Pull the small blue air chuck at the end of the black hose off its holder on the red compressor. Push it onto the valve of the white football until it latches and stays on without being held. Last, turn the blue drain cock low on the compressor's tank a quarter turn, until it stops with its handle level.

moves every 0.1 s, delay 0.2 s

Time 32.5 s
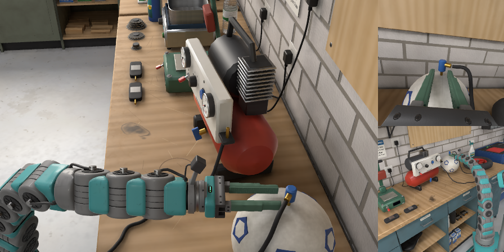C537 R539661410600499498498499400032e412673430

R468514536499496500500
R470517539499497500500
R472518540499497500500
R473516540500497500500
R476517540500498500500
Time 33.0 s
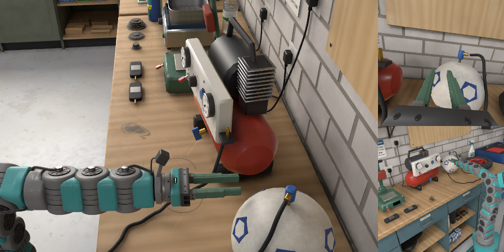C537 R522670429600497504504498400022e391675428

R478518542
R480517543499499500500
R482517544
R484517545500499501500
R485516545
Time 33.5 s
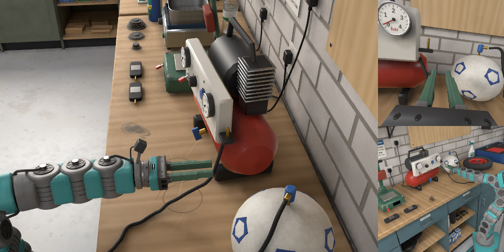C537 R509679452600496507507497400022e382681427

R486517546500499502500
R487516547500499503500
R486513547500499505500
R485513546500498506500
R483513546500497507500
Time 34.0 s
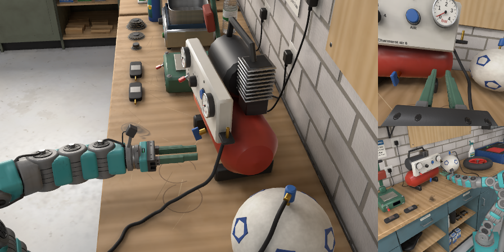C537 R500688480600501509509498400022e380678440

R483513544500496507500
R485511539500494507500
R488510532500494507500
R495507522500496505500
R500505515500497503500
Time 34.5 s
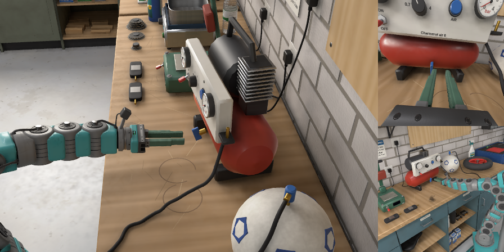C537 R492694499598513516516499401022e372674458

R502503507500498502500
hold
hold
hold
hold
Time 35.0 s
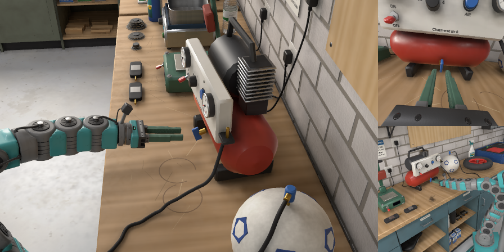C537 R492695503597516518519499402022e373674458

hold
R501501499
R502501498
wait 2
R502500500
R508501501
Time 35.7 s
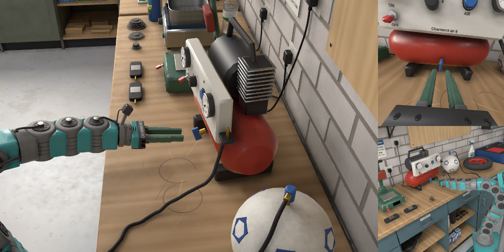C537 R493696503597516518519499402022e374674458

R514502502501499500500
R515502503
R514502502
R512501502
R511502502e511500502
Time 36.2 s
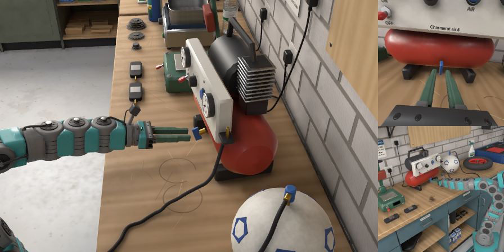C537 R499697504597516519520500402022e379674461

R511502501
R510501501
hold
hold
R500498499
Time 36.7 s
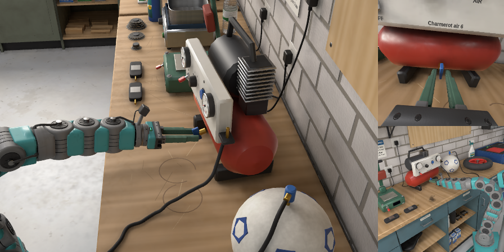C537 R504697505597516519520500402022e383674463

R501499499500500500478
hold
hold
hold
hold
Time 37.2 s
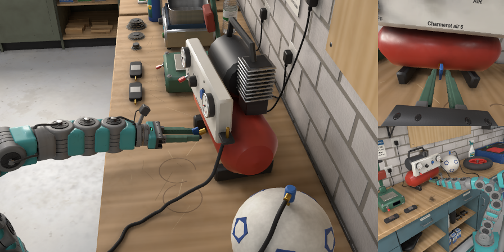C537 R504697505597516519520500402018e383674463

hold
hold
hold
R500500499501502500500
R500500499508503501500
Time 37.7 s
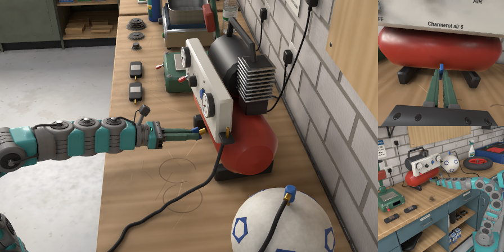C537 R504697505597516521521500402008e384674462

R500500499516504503500
R500500499525505505500
R500500499531506507500
R500499499535507508500
R500499499537508508500
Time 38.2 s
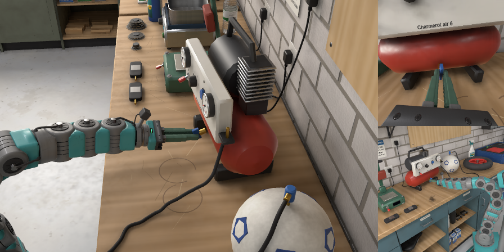C537 R504697505597515521515531406010e386675457

R500499499538508508500e515507482
R500500499538507508500
R501500498538507508500
R501500498537507508500
R501500498536507508500e517511485
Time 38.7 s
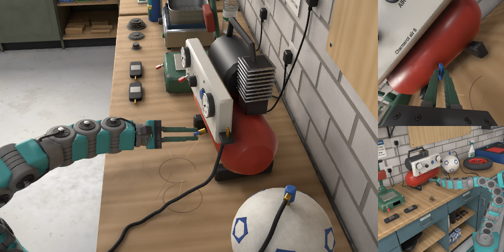C537 R503697506597515520498584446013e393678448

R502500498533506508500
R502501499529505507500
R502501499525505506500
R503501499521504505500
R503501499516502505500
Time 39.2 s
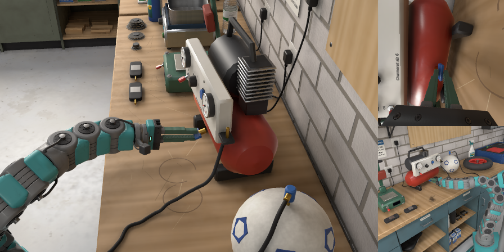C537 R503697505597514519486599499012e400684442

R503501500510501504500
hold
hold
R501500500500500500500
hold
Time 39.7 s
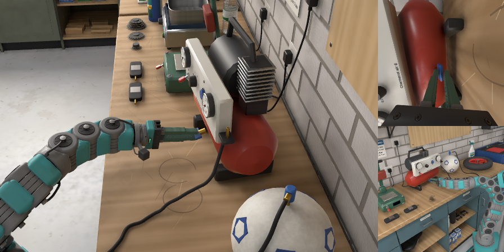C537 R503697505597515519483598512014e401685441

hold
hold
R500500500500500500500
hold
hold
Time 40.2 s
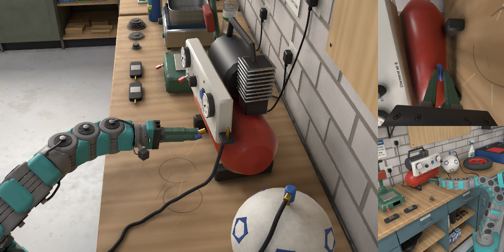C537 R503697505597513518485598510013e401685442

hold
R501500500502499502537
R502500500501499502500
R504500500500499503500
R504501500499499503500
R501500499497499501500
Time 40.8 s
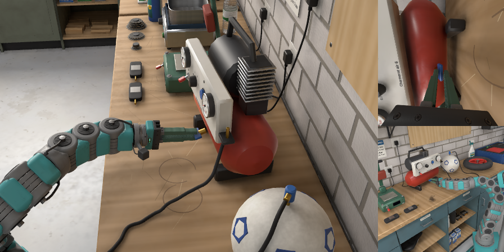C537 R503697505597514519484598508020e401684442

R499499499495499499500
R498499499495499499500
R493498499497499499500
R486496497
R479493496
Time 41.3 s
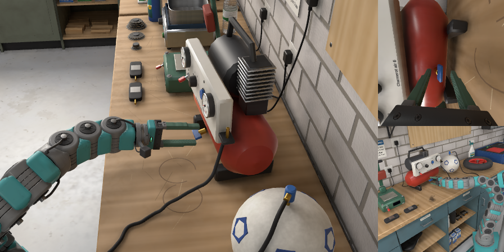C537 R503697505597516519484599501050e399683442

R475490495
R473489495e484497489
R474488495e486497489
R480490497e489497492
R488494498
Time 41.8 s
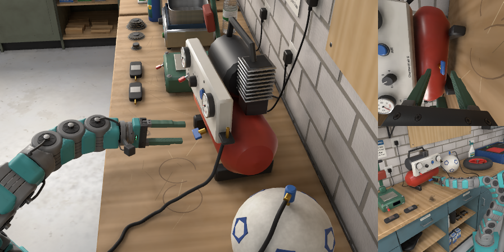C537 R490692502597515520484599501050e390682436

R494497499
hold
hold
hold
hold
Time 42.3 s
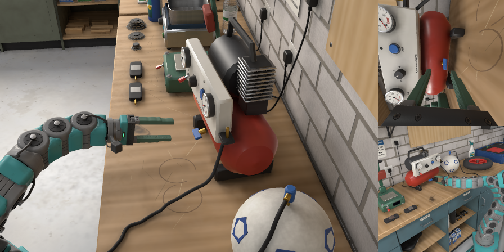C537 R485690501597515520484599501050e388681434

hold
R500499501
hold
hold
hold
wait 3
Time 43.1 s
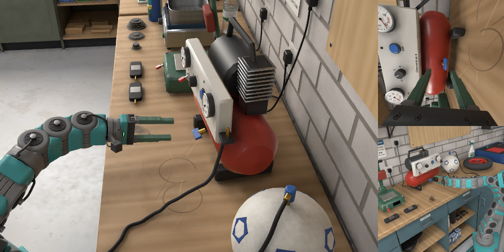C537 R485690502597515520484599501050e388681435

hold
hold
hold
hold
hold
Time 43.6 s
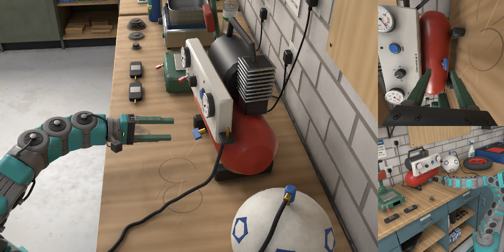C537 R485690502597515520484599501050e388681435

hold
hold
hold
hold
hold
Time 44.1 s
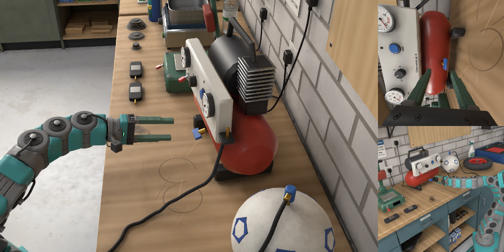C537 R485690502597515520484599501050e388681435

done
